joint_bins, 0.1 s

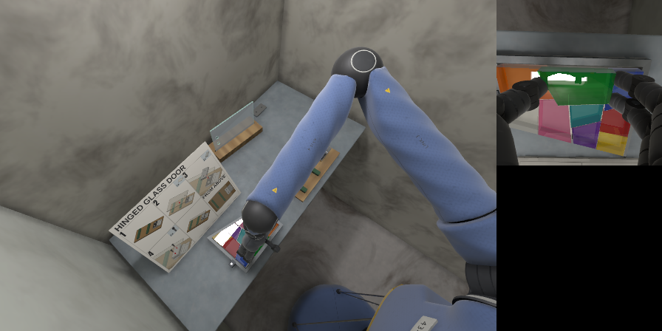R joints 108 22 -111 123 -69 6 101, 586 -5 59, 0 1 -100, 3 100 1, 76, tips 0 -50 177, 15 49 178, -15 49 178. Torso joints 656. Base. Camera 465 131 990, 34 -35 -88, -77 -64 -4

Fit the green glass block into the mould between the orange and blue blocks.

127 128 128 128 128 127 128 103 128 128 128 128 128 128 128 128 128 128 128 128 128
